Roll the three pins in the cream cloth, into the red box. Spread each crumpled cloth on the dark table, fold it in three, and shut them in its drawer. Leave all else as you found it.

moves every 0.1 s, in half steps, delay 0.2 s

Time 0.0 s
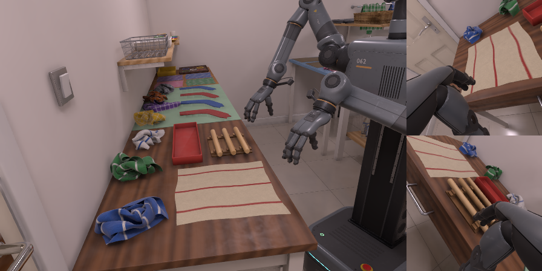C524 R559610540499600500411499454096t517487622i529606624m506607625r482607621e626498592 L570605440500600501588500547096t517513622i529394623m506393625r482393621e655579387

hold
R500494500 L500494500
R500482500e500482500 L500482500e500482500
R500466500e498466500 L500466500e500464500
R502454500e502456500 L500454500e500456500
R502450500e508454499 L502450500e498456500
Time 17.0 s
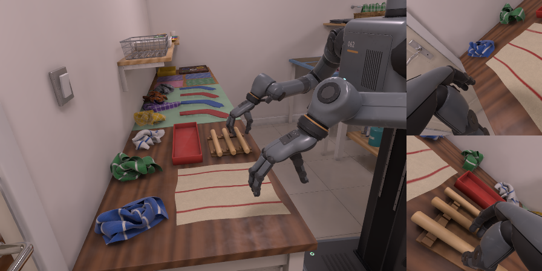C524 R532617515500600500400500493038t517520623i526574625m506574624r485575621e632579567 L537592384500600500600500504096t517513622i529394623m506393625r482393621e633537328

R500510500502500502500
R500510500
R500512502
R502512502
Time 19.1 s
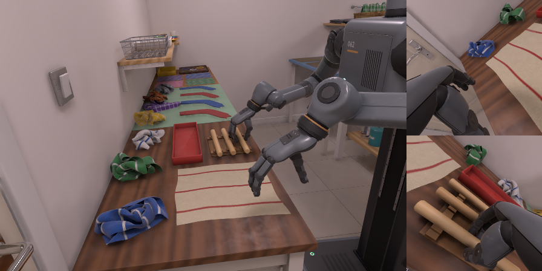C524 R533625516499600500400499493023t517527623i525566625m506565625r486565622e634580565 L537592384500600500600500504096t517513622i529394623m506393625r482393621e633537328

Ri500498500
Rt500507498i500498499m500497499
Rt501513497i500495498m500495499r500499500
Rt501517495i499492497m500494498
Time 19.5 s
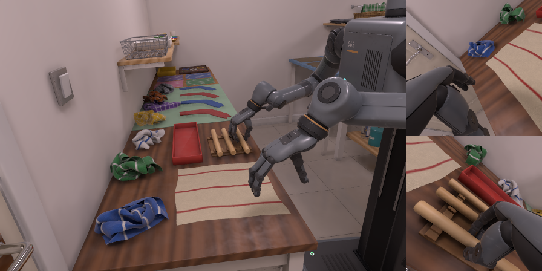C524 R533625516499600500400500493021t517527624i525563625m506565625r486565621e634580565 L537592384500600500600500504096t517513622i529394623m506393625r482393621e633537328

Rt501515496
Rr500498500
hold
hold
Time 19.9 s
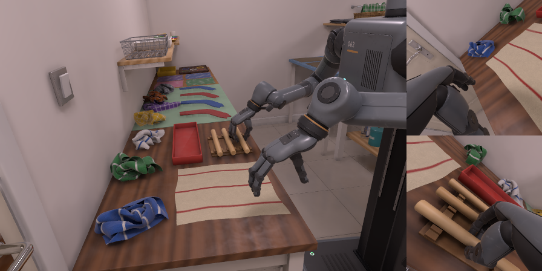C524 R533625516500600500400500493017t517530623i525563624m506564625r486565621e634580565 L537592384500600500600500504096t517513622i529394623m506393625r482393621e633537328

hold
hold
Rt502514496r500497499
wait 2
R500480500
R498462500
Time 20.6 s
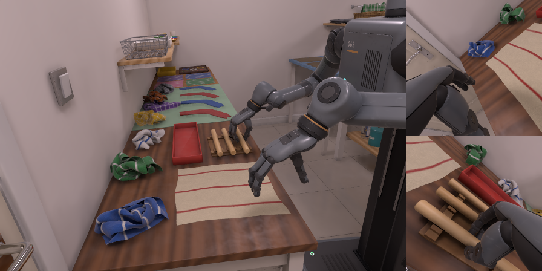C524 R533625516500600500400500493017t517530623i525563624m506564624r486564621e634581565 L537592384500600500600500504096t517513622i529394623m506393625r482393621e633537328

R498454498
R498456496498498498500
R496468496
R494482494
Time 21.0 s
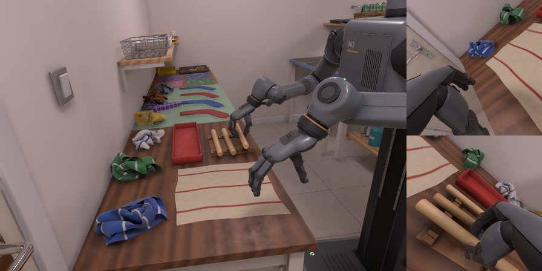C524 R533619515500600500400500493017t517530623i525563624m506563624r486563621e633579566 L537592384500600500600500504096t517513622i529394623m506393625r482393621e633537328

R493488488
R489490479
R485494469
R482496461
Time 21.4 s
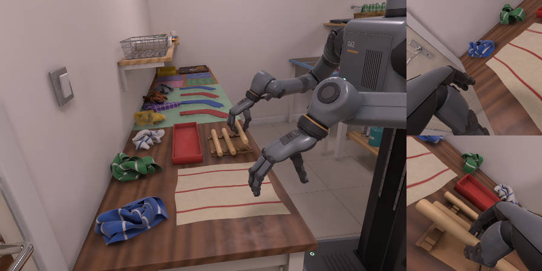C524 R532614514500600500400500492017t517530623i525563624m506563624r486563621e630579567 L537592384500600500600500504096t517513622i529394623m506393625r482393621e633537328

R478494453
R474494447e445516476
R471494439e439518469
R467496434e438520461
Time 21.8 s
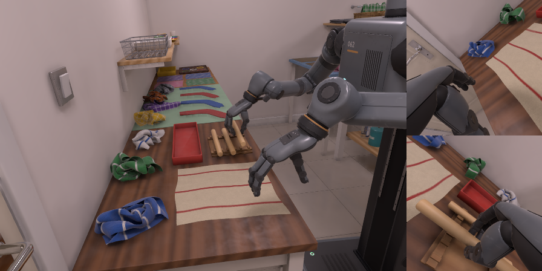C524 R528612506500600500400500492017t517530623i525563624m506563624r486563621e622582563 L537592384500600500600500504096t517513622i529394623m506393625r482393621e633537328

R465496430e438518455
R465496426e436516451
R463496424
R463498424
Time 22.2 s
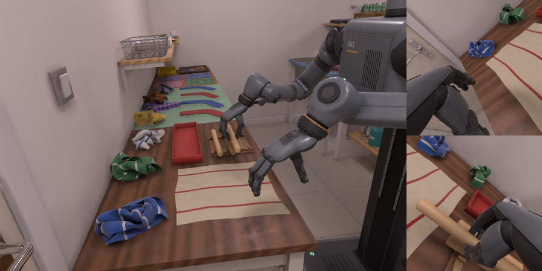C524 R521611492501600500400501492017t517530623i525563624m506563624r486563621e608586555 L537592384500600500600500504096t517513622i529394623m506393625r482393621e633537328

R463498428
R465498430
R467500434
R469500439
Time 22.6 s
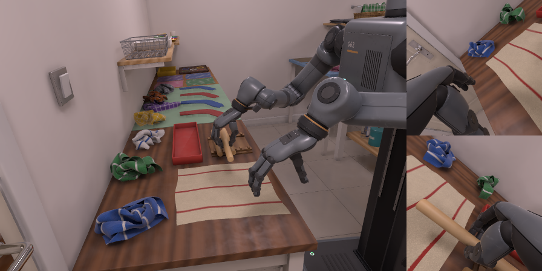C524 R513611476501600500400501492017t517530623i525563624m506563624r486563621e595589543 L537592384500600500600500504096t517513622i529394623m506393625r482393621e633537328

R467500438
R465502434
R463506432
R463510432
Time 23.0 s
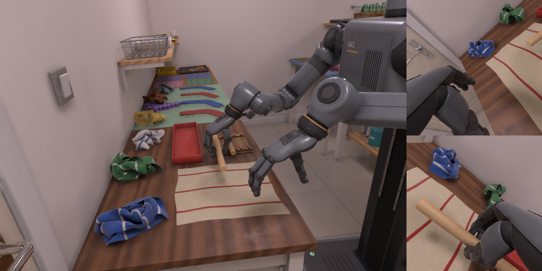C524 R505611462501600500400501492017t517530623i525563624m506563624r486563621e585588531 L537592384500600500600500504096t517513622i529394623m506393625r482393621e633537328

R465510436e466480448
R467512442
R470514451
R478516459e477480469
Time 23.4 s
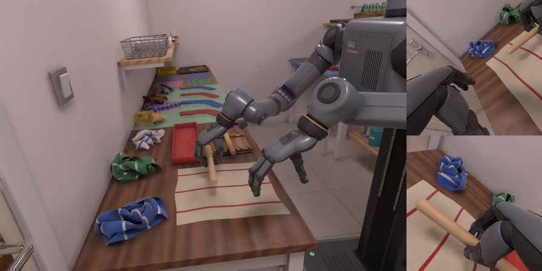C524 R498613449501600500400501492017t517530623i525563624m506563624r486563621e577584518 L537592384500600500600500504096t517513622i529394623m506393625r482393621e633537328

R483514469e479478485
R489516479t500514496e484484491
R494520490
R498524498
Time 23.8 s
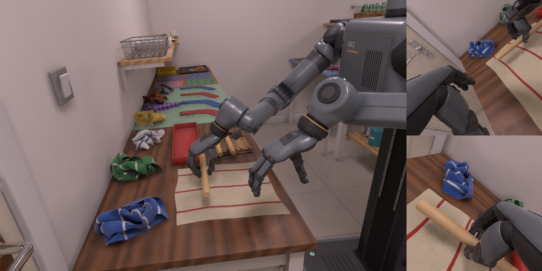C524 R492616438501600500400501492017t517530623i525563624m506563624r486563621e572580511 L537592384500600500600500504096t517513622i529394623m506393625r482393621e633537328

R500532500
R500538500
R500524500
hold
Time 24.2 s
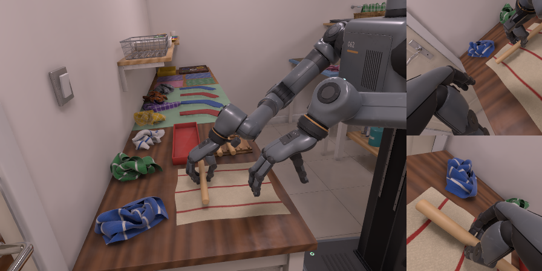C524 R491622436501600500400500492017t517530623i525563624m506563624r486563621e572580510 L537592384500600500600500504096t517513622i529394623m506393625r482393621e633537328

hold
R502500502
hold
hold
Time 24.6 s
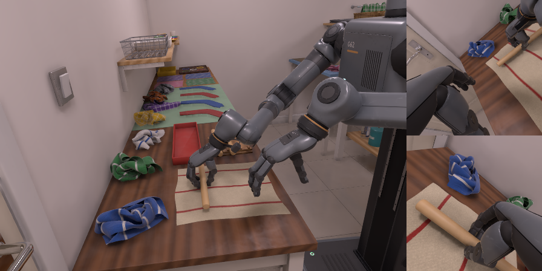C524 R491625436500600500400500492017t517530623i525563624m506563624r486563621e573581509 L537592384500600500600500504096t517513622i529394623m506393625r482393621e633537328

R500502500
R500506500
R500506500
R500506500
R500506500
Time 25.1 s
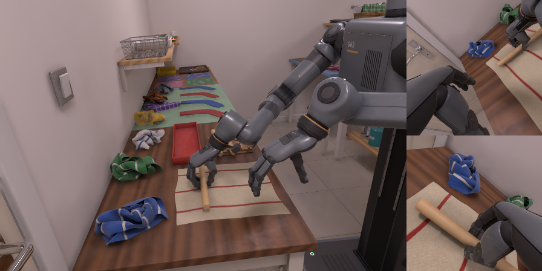C524 R491626436500600500400500492017t517530623i525563624m506563624r486563621e573581510 L537592384500600500600500504096t517513622i529394623m506393625r482393621e633537328

R502506500
R502504500
R500506500
R500506500
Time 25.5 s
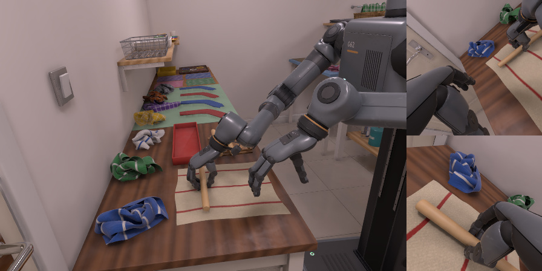C524 R491627437500600500400500492017t517530623i525563624m506563624r486563621e573581509 L537592384500600500600500504096t517513622i529394623m506393625r482393621e633537328

R502506500
R502506500
R500500500t501515496r500499500
hold
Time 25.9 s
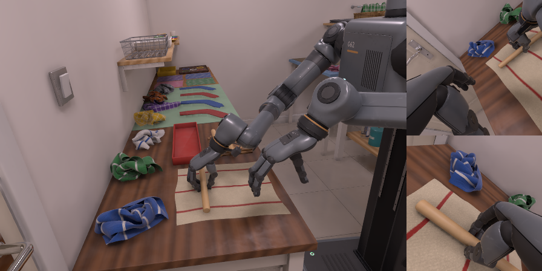C524 R491629436500600500400500492017t517530623i525563624m506563624r486563621e573581509 L537592384500600500600500504096t517513622i529394623m506393625r482393621e633537328

hold
hold
hold
hold
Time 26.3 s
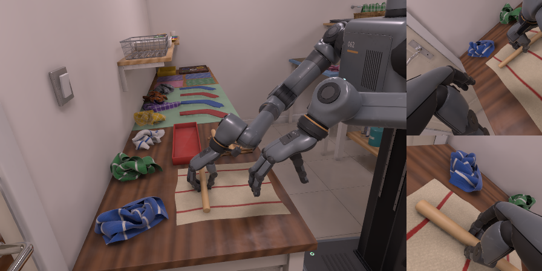C524 R491629436500600500400500492017t517530623i525563624m506563624r486564621e573581509 L537592384500600500600500504096t517513622i529394623m506393625r482393621e633537328

hold
Rt501510497i500496499m500498499r500501500
Rt500500499i500503500m500504500r500505500
R500500502500502502500t500492500i501509500m500509500
Rt500490500i501509500m500509500r499508500
R502500500500500500500
Rm500502500
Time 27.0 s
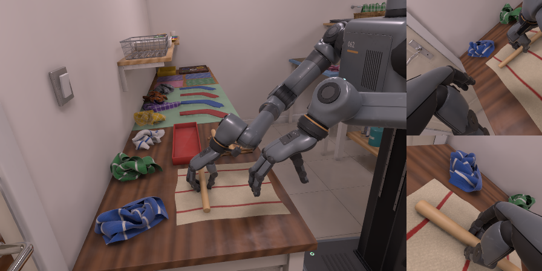C524 R491629436500600500400500493020t517529623i525566624m506566624r486567621e574581509 L537592384500600500600500504096t517513622i529394623m506393625r482393621e633537328

hold
hold
hold
Rr500499500
Rt500504500i500498500m500499500r500495500
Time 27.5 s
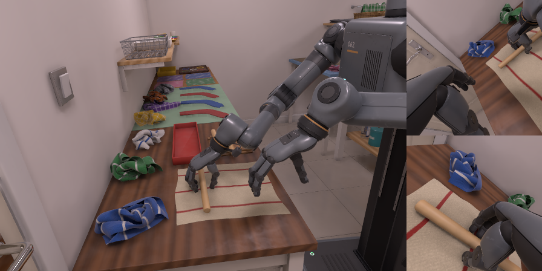C524 R491629437500600500400500493037t517520623i526573624m506573624r485573621e574582509 L537592384500600500600500504096t517513622i529394623m506393625r482393621e633537328

Rt500509499i500496499m500498499
Rt501512498i500494499m500497499
Rt501507499m500497500r500498500
R500496500t500493501i500503501m500502501r500505500
R498480500t499490502
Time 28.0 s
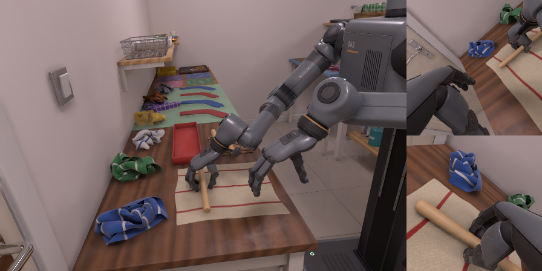C524 R491629436500600500400500493026t517528622i526569624m506571624r485569621e574582509 L537592384500600500600500504096t517513622i529394623m506393625r482393621e633537328

R498460502e486486509
R500452502i500502500r500501500e483482513
R500454504
R502466510
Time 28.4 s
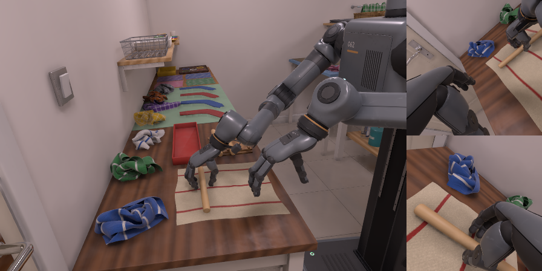C524 R491624436500600500400500493035t517521623i526572625m506573625r485573621e572580510 L537592384500600500600500504096t517513622i529394623m506393625r482393621e633537328

R505476518
R511480533
R516482547
R521484563
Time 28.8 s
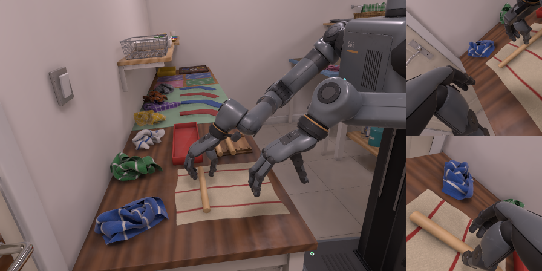C524 R491617439500600500400500493036t517520624i526573624m506573625r485573621e571579513 L537592384500600500600500504096t517513622i529394623m506393625r482393621e633537328

R525486573
R528488581e529508571
R530488587e533504576
R532492590e541504576
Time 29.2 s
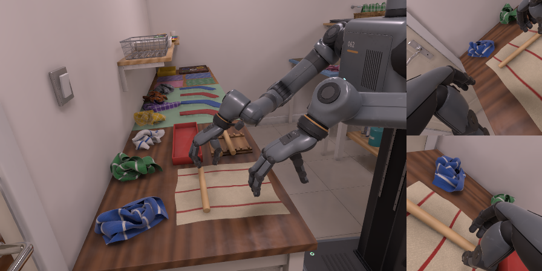C524 R496613451500600500400499493036t517520624i526573624m506573625r485573621e575581524 L537592384500600500600500504096t517513622i529394623m506393625r482393621e633537328

R532494588
R530496583
R528498579
R530502583
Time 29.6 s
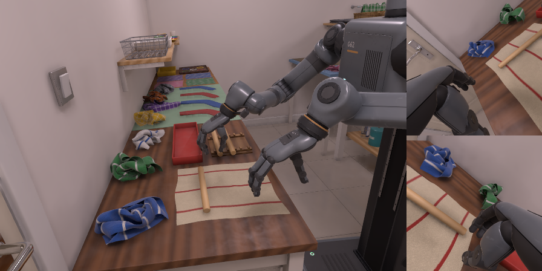C524 R503611470499600500400499493037t517520624i526573624m506573625r485573621e584583541 L537592384500600500600500504096t517513622i529394623m506393625r482393621e633537328

R532502586
R532502590
R532504588e559472561
R530506581
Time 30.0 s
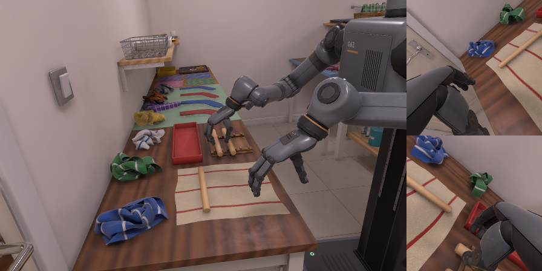C524 R508611486500600500400500493037t517520624i526573624m506573625r485573621e597581555 L537592384500600500600500504096t517513622i529394623m506393625r482393621e633537328

R527506573
R523506561
R518508549502500498500
R512508535
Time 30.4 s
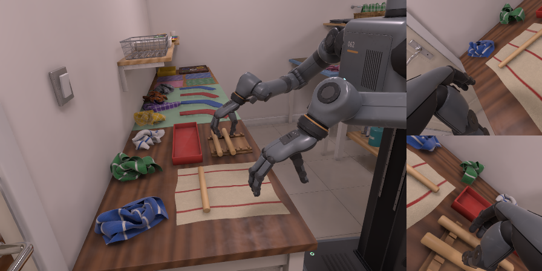C524 R515612504499600500400499493037t517520624i526573624m506573625r485573621e610575567 L537592384500600500600500504096t517513622i529394623m506393625r482393621e633537328

R507510522
R504520510
R502530504
R500524500
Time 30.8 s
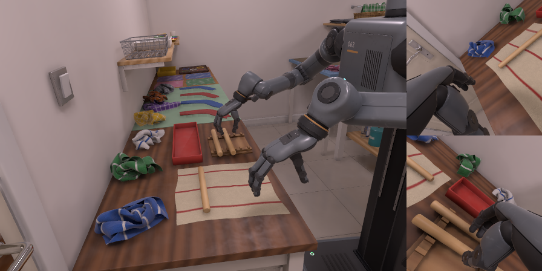C524 R519613514500600500400500493037t517520624i526573624m506573625r485573621e616572571 L537592384500600500600500504096t517513622i529394623m506393625r482393621e633537328

hold
hold
hold
R500500500
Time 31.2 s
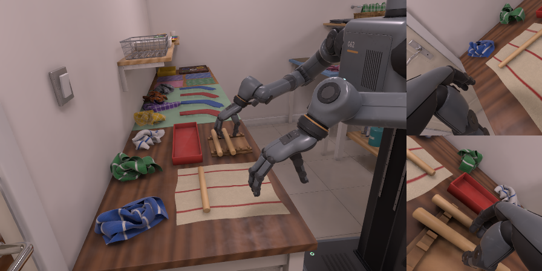C524 R519618515500600500400500493037t517520624i526573624m506573625r485573621e617574570 L537592384500600500600500504096t517513622i529394623m506393625r482393621e633537328

R500506500
R500510500
R502512500
R502512500
R502512500
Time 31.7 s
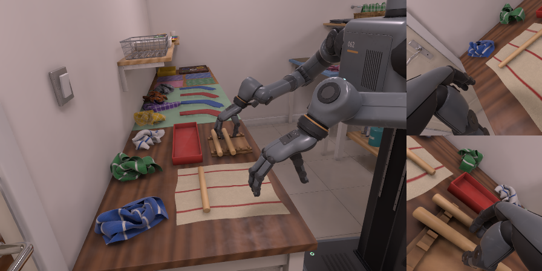C524 R519619515500600500400500493037t517520624i526573624m506573625r485573621e617574570 L537592384500600500600500504096t517513622i529394623m506393625r482393621e633537328

R500512500
R500512500500500502500
R500512500
R502512500
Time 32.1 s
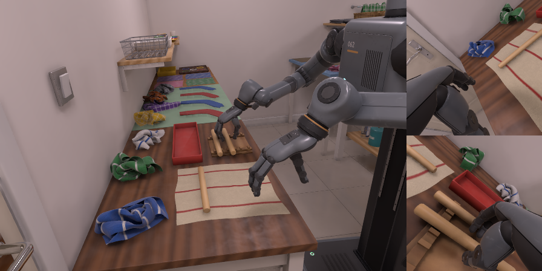C524 R519622515500600500400500493037t517520624i526573624m506573625r485573621e618575569 L537592384500600500600500504096t517513622i529394623m506393625r482393621e633537328

R500510500
hold
hold
hold
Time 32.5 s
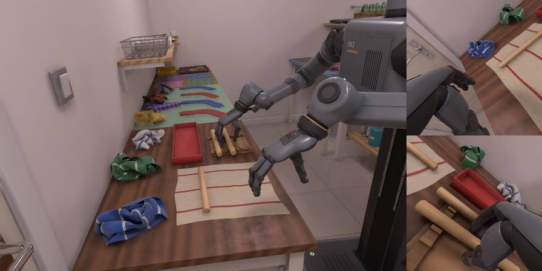C524 R519625515500600500400500493037t517520624i526573624m506573625r485573621e618576568 L537592384500600500600500504096t517513622i529394623m506393625r482393621e633537328

Rt500504500i500498500m500497500r500497500
Rt500506500i500496500m500495500r500495500
Ri500496500m500495500r500495500
Rt500505500i500496500m500495500r500495500
Rt500504500i500496500m500495500r500495500
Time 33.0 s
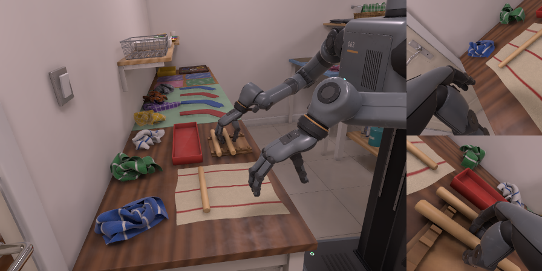C524 R519625515499600500400499493031t517524624i526571624m506570625r485571621e618576568 L537592384500600500600500504096t517513622i529394623m506393625r482393621e633537328

Rt500504500i500496500m500495500r500495500
Rt500504500i500496500m500495500r500495500
Rt500499500i500496500m500500499r500499500
Ri500496500m500501499
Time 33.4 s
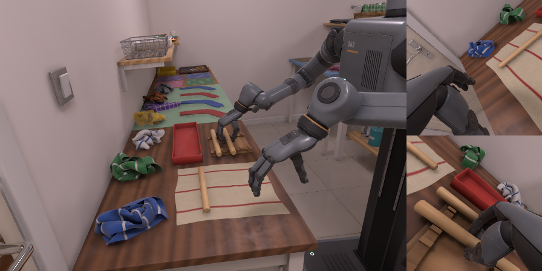C524 R519625515499600500400499493021t517528624i525566624m506565625r486565621e618576568 L537592384500600500600500504096t517513622i529394623m506393625r482393621e633537328

Rt500502499i500500501m500499499r500499500
Rt501510498i500498499m500497500
Rt501515496i500495498m500495499r500498499
Rt502518495i499492497m500494498r500496499
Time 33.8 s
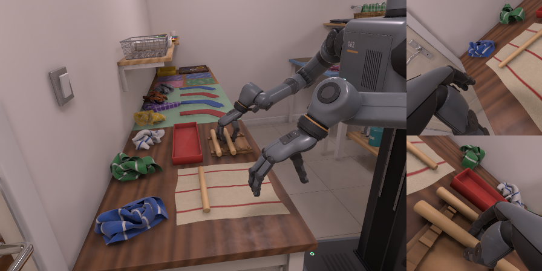C524 R519625515499600500400499493021t517527624i525563625m506564624r486564621e618576568 L537592384500600500600500504096t517513622i529394623m506393625r482393621e633537328

hold
Rt501516496r500497499
Rr500496499
hold
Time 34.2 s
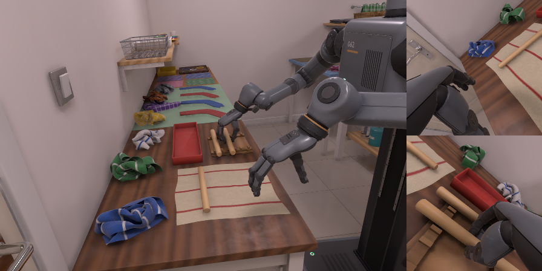C524 R519625515499600500400500493017t517530623i525563624m506563624r486563621e618576568 L537592384500600500600500504096t517513622i529394623m506393625r482393621e633537328

hold
hold
hold
R502480500
R502460498498502500500
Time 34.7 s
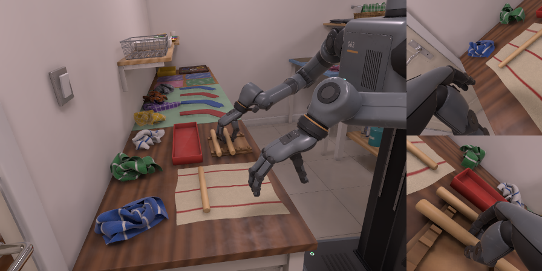C524 R519625515499600500400499492017t517530624i525563624m506563624r486563621e618576568 L537592384500600500600500504096t517513622i529394623m506393625r482393621e633537328

R502452498
R500456498
R498470494500500498500
R499482488
